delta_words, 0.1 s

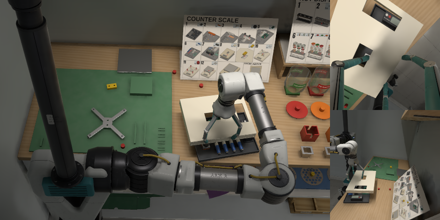R 264 1262 817, 1 100 -1, 17 -1 -98, 108, tips 0 -58 199, 53 32 199, -51 32 200. Base. Camera 2161, 4 81 59, 100 -5 0

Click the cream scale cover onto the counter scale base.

R right 33 down 17 near 23 ccw 1 close 15t500524498i490482500m510481499 B500500500
